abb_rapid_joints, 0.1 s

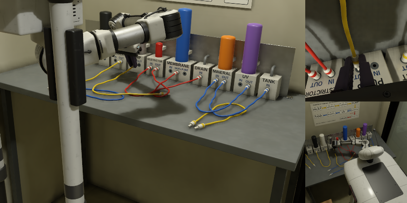R joints 35 101 -97 102 71 -71 73, 839 142 54, 50 0 -87, -1 100 0, 12. Torso joints 590. Base. Camera -470 -717 479, 81 46 -36, 51 -86 4
MoveAbsJ [34.5,101.2,-96.5,102.1,70.9,-70.6,72.6], vmax, fine, tool0;
g_MoveTo 11.8;
Set_torso [589.5];
Set_base [0.0,0.0,0.0];

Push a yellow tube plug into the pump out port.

MoveAbsJ [34.3,100.6,-97.1,101.5,70.1,-70.4,72.8], vmax, fine, tool0;
g_MoveTo 0.0;
Set_base [0.1,0.0,0.0];
